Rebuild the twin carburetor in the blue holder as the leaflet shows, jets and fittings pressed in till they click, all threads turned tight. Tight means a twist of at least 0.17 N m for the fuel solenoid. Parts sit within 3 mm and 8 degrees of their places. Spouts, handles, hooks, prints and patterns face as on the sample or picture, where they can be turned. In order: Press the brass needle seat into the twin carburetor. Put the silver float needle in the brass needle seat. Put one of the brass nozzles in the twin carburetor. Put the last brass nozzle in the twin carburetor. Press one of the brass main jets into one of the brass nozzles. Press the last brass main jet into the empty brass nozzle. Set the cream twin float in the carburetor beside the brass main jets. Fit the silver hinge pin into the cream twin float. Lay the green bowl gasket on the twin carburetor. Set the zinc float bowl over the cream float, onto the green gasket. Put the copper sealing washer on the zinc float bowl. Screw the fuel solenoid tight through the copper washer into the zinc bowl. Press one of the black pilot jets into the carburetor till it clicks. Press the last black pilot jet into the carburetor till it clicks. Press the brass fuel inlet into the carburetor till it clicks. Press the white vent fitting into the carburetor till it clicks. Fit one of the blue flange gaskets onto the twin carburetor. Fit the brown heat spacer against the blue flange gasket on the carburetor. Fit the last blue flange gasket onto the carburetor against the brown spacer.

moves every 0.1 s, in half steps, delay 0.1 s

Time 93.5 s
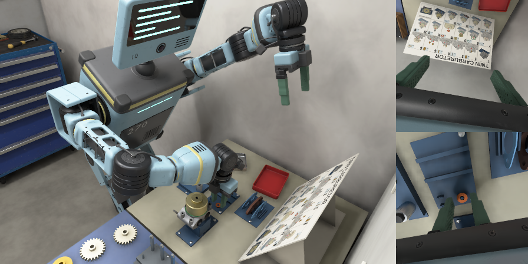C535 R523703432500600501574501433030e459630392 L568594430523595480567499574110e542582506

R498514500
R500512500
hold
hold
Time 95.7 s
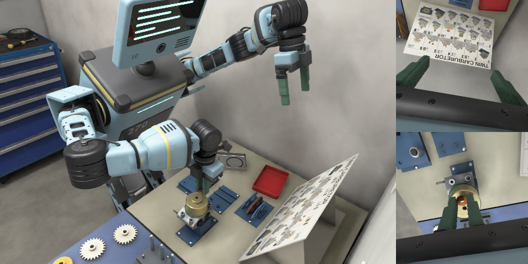C535 R504668412500600501574501433018e434612378 L568594430523595480567499574110e542582506

R492516490
R498508498
hold
hold
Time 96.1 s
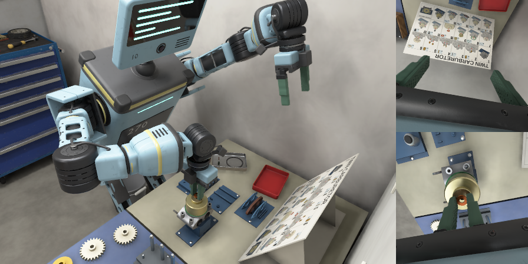C535 R502671410500600501574501433018e433614377 L568594430523595480567499574110e542582506

hold
R500502500498500502500
R500506500
R502510500498500500500
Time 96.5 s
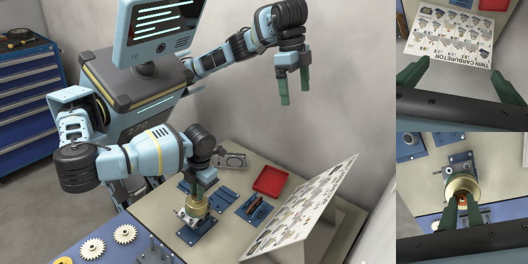C535 R502672410499600500574501433018e433614377 L568594430523595480567499574110e542582506

R500510500498500500510
R500506500500500500509
hold
hold
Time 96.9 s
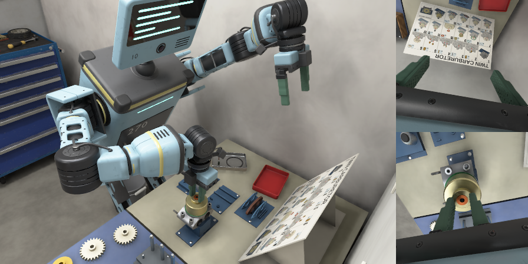C535 R502673410499600500574501433027e433614377 L568594430523595480567499574110e542582506

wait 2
R500484508500496500500e500482504
R501472522500486500511e508480508
R505486552500464500500e525490513
R506516578500444500500
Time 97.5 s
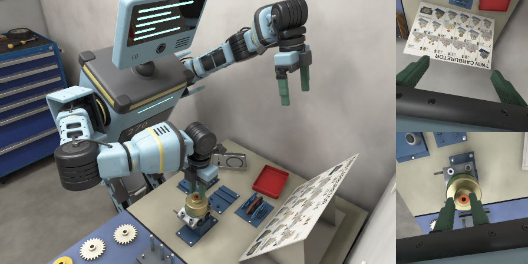C535 R503670412499600500577501436033e434612378 L568594429523595480567499574110e542582506

R506540588500438500500
R507550590500438500500
R504554588500438500500
R504554586502438500500
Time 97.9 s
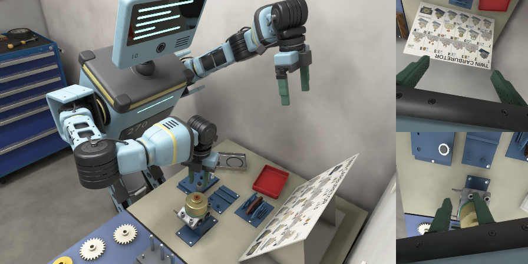C535 R504678432499600499598500480038e447617384 L568594429523595480567499574110e542582506

R504552580502444500500
R503550568500452500500e546522532
R502546542500470500500
R501538516502488500500
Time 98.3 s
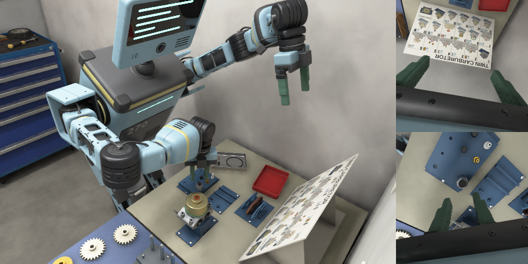C535 R505687447500600500599500516038e455621389 L568594430523595480567499574110e542581506

R500522504
R500508500500500498500
hold
R500498500500500500500
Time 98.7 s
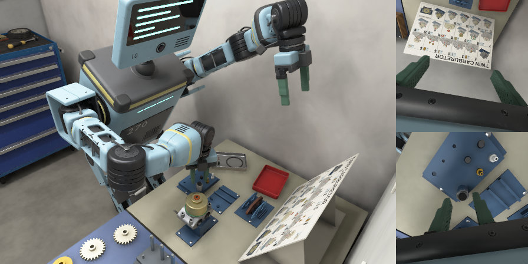C535 R505693449500600501598500522038e457624390 L568594429523595480567499574110e542581506

hold
R500502498
R500518500
R502534500
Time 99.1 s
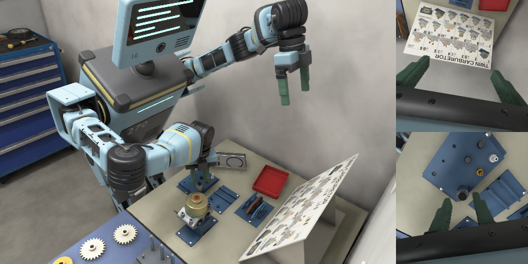C535 R505693449500600500598500522038e456624390 L568594430523595480567499574110e542581506

R502540500
R500538500
R500524502
hold
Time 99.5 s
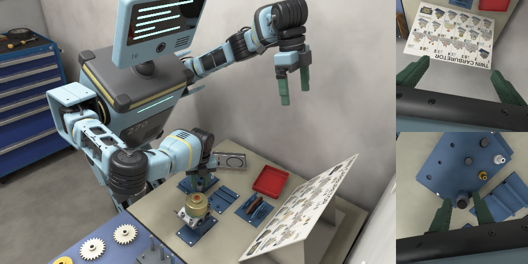C535 R505701449500600501598500522038e457629391 L568594430523595480567499574110e542581506

R500500500
R500500500500500500462
hold
R500500500
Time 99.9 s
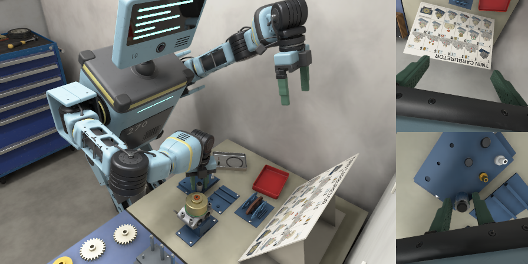C535 R505701449500600501598500522029e457629391 L568594430523595480567499574110e542581506

hold
hold
hold
R500480498
R500458496500496500500
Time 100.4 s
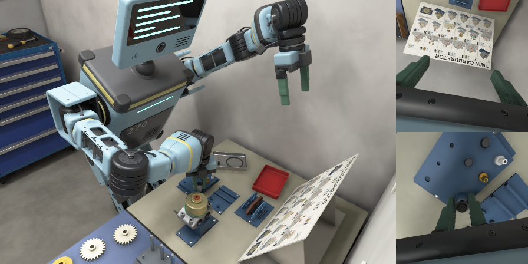C535 R505700449500600501598500522023e457629390 L568594430523595480567499574110e542581506

R499440480500482500500
R496432460500464500500
R495426442500450502500
R497424432500440502500
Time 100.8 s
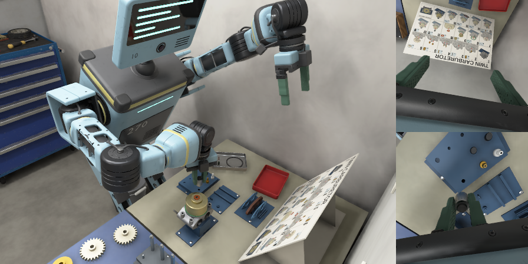C535 R504688443500600501592499540023e453623388 L568594430523595480567499574110e542581506

R496424428500434502500e451460472
R496424428500434502500
R494426426500432502500
R494432424500430500500
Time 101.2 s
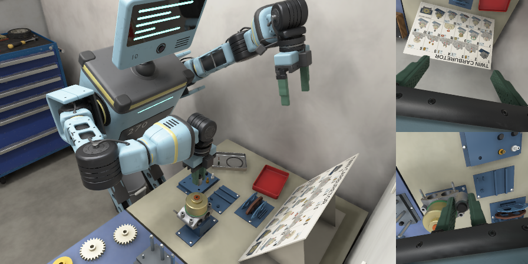C535 R504672428500600501563500577023e443615382 L568594430523595480567499574110e542582506

R494452424500430500500
R494472428500434500500
R497498450498454500500
R499516472498474500500
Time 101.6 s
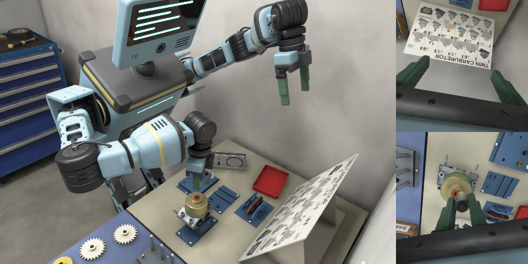C535 R502663411500600501517499598023e433614377 L568594429523595480567499574110e542582506

R499516490500488502500
R500506498500496500500
hold
R500500500
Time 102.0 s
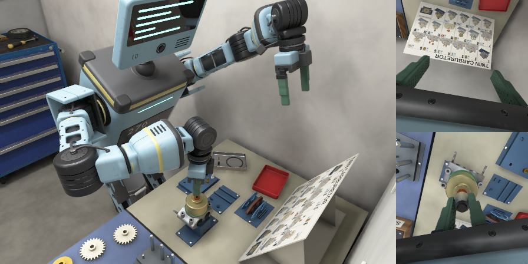C535 R502665410499600501512500599023e433616377 L568594430523595480567499574110e542582506

hold
hold
R500502500500500498500
R500504500e494494496
R500506500500500498500
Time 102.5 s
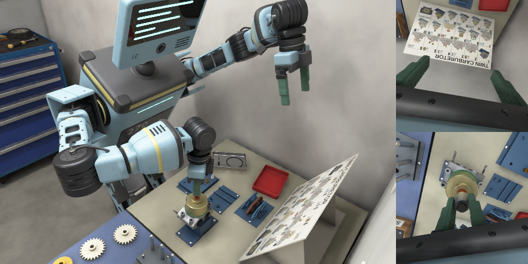C535 R502666410500600500512499599023e433616377 L568594430523595480567499574110e542582506

R500508500
R500512500
R500510500
R500508500
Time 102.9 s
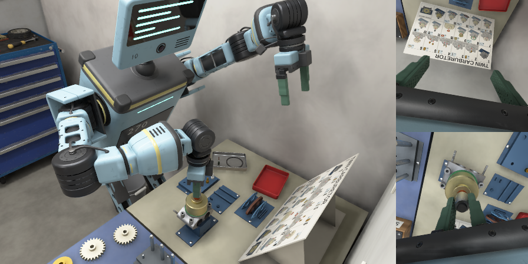C535 R502668410501600500512499599023e432616377 L568594429523595480567499574110e542582506

hold
R500502502
R500500500
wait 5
R500500502500546500500
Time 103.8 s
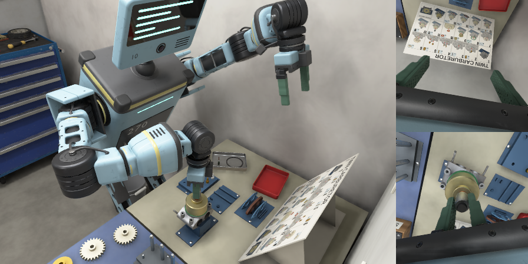C535 R502669410501600501512499599023e432616377 L568594430523595480567499574110e542582506

R500500502500592498500
R500500502502610498500
R500500502502612498500e498490500
R500500500502614498500
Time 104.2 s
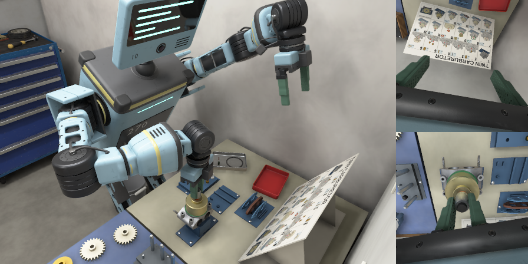C535 R502669410501600500569499573023e432615377 L568594429523595480567499574110e542582506

R500500500502614498500e494488500
R500500500502614498500
R500500500502614498500
R500500500502612496500e494488500
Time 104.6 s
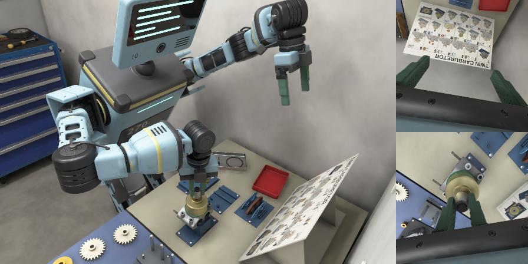C535 R502669410500600500600500508023e432613377 L568594430523595480567499574110e542582506

R498500500502612496500
R498500500502614496500
R498500500502608498500e496486502
R498500500502582498500
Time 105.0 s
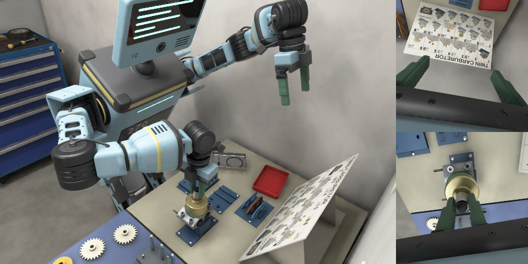C535 R503669410500600500573500431023e432611377 L568594430523595480567499574110e542581506

R498500500500554498500
R498500500500540498500
R498500500500538498500
R498500500500538498500
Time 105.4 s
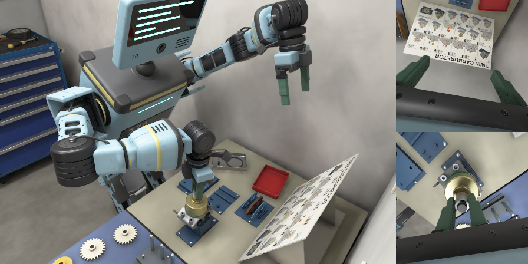C535 R503669410501600500529500404023e432609378 L568594429523595480567499574110e542582506

R498500500500542500500
R498500500502568500500
R498500500502596498500e496486502
R498500502502610498500
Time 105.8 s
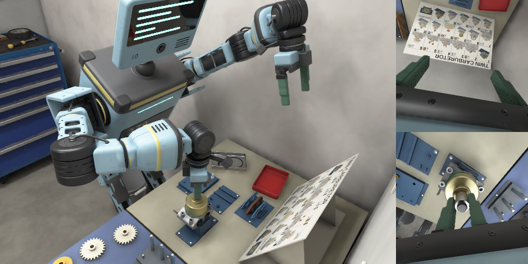C535 R503669410501600500486501401023e432608378 L568594430523595480567499574110e542582506

R498500502502612500500
R498500502502612500500e500482506
R498500502502614498500
R498500502502614498500
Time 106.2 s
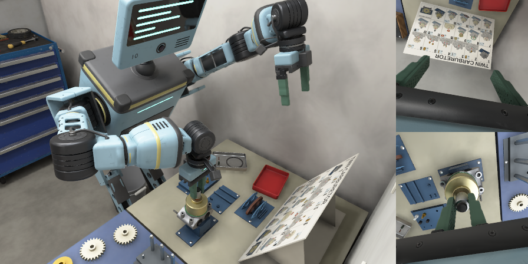C535 R502669410501600500418500443023e432604379 L568594429523595480567499574110e542582506

R498500502504612498500
R498500502504612498500e496478506
R498500502502606498510
R500500502502568498500
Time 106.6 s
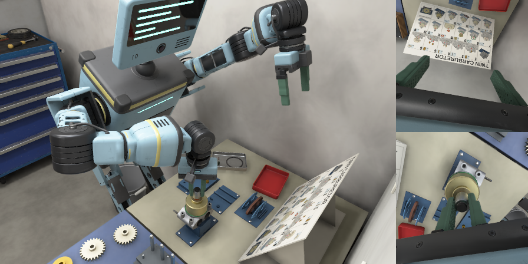C535 R502669410500600500403500523023e432600381 L568594429523595480567499574110e542581506

hold
hold
R500500500500492500500
R500500500500454500500
